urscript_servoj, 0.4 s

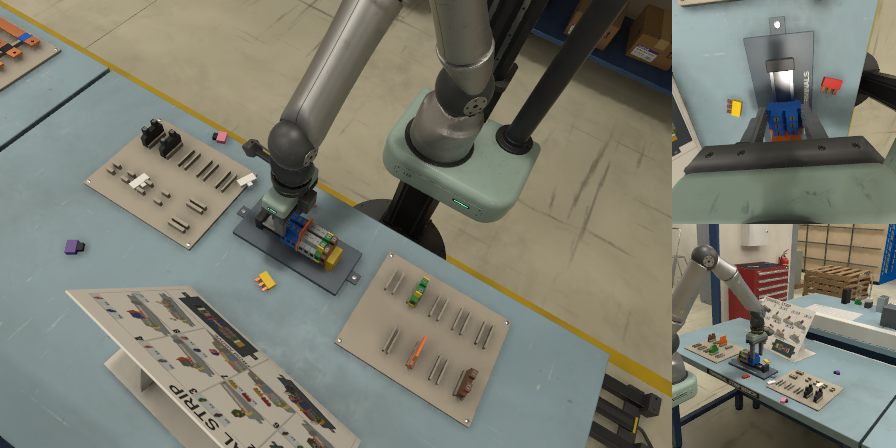R joints 42 22 23 121 -13 39 -100, 430 -159 76, 0 0 -100, -100 0 0, 48. Torso joints 472. Base. Camera 816 75 840, -48 -17 -86, -51 85 12
servoj([0.7339, 0.3807, 0.4048, 2.1148, -0.2353, 0.6893, -1.7426])
rq_move(144)
set_torso([0.472])
set_base([0.000, 0.000, 0.0000])

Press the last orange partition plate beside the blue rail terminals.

servoj([0.6945, 0.3088, 0.4417, 2.1073, -0.1930, 0.7627, -1.7006])
rq_move(125)
